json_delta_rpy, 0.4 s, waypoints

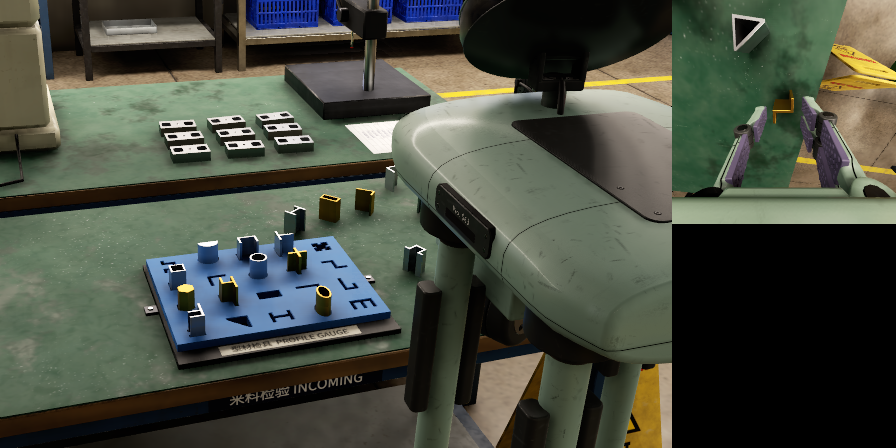R 776 -373 72, 0 0 -100, 18 -98 0, 44. Base. Camera -737 597 851, 84 -31 -44, -33 -94 4

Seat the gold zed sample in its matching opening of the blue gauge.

{"arm": {"position": {"x": -0.5, "y": 1.6, "z": -29.1}, "rotation": {"roll": -0.1, "pitch": -0.1, "yaw": 0.0}}, "base": {"forward": -0.1, "left": -0.3, "turn_left": 0.0}}
